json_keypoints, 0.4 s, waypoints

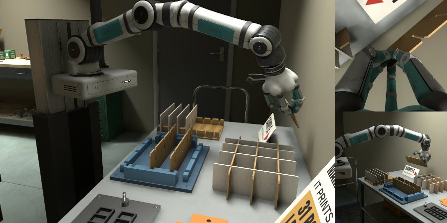R 859 140 165, 26 44 -86, 85 32 42, 13, tips 0 -11 145, 9 -2 149, 9 14 146, -9 14 147, -10 -2 147. Base. Camera 1022 -809 416, -53 80 -28, 83 56 0
{"arm": {"points": [827.6, 87.6, 268.2, 844.7, 134.6, 157.9, 873.0, 145.3, 171.9], "thumb": [0.0, -10.6, 145.2], "index": [8.9, -2.1, 149.4], "middle": [8.9, 14.0, 146.4], "ring": [-9.4, 14.0, 146.7], "little": [-9.8, -2.2, 147.2]}, "base": [0.0, 0.0, 0.000]}

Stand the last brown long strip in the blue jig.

{"arm": {"points": [762.6, 84.5, 309.4, 757.1, 130.0, 198.1, 769.3, 144.3, 205.1], "thumb": [0.0, -8.1, 143.7], "index": [2.4, 2.2, 145.6], "middle": [6.9, 9.8, 144.1], "ring": [-6.4, 9.3, 144.3], "little": [-5.8, 1.6, 144.4]}, "base": [0.0, -0.1, 0.000]}
